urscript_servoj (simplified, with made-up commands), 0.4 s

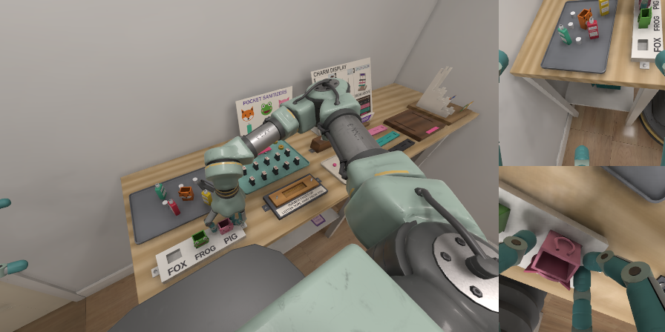R joints 92 36 -109 128 -126 89 -22, 366 -139 48, -1 0 -100, -2 -100 0, 34, tips 0 -56 146, 8 5 147, -8 5 147. L joints 37 75 -29 111 -79 72 -143, 450 284 213, 28 -77 -57, -86 -47 21, 142, tips 0 82 147, 71 -41 147, -71 -41 147. Torso joints 341. Base. Camera 95 -40 577, 60 -36 -72, -51 -86 0
right: servoj([1.6018, 0.6275, -1.9100, 2.2408, -2.2023, 1.5546, -0.3814])
right: rq_move(193)
right: set_thumb([0.000, -0.056, 0.146])
right: set_index([0.008, 0.005, 0.147])
right: set_middle([-0.008, 0.005, 0.147])
left: servoj([0.6479, 1.3161, -0.5108, 1.9336, -1.3850, 1.2634, -2.5034])
left: rq_move(0)
left: set_thumb([0.000, 0.082, 0.147])
left: set_index([0.071, -0.041, 0.147])
left: set_middle([-0.071, -0.041, 0.147])
set_torso([0.341])
set_base([0.000, 0.000, 0.0000])

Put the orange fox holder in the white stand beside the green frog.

right: servoj([1.6858, 0.5672, -1.8224, 2.0483, -2.0569, 1.6220, -0.4007])
right: set_index([0.009, 0.005, 0.147])
right: set_middle([-0.008, 0.004, 0.147])
left: servoj([0.6485, 1.3150, -0.5115, 1.9311, -1.3853, 1.2649, -2.5054])
set_base([0.000, 0.000, -0.0002])
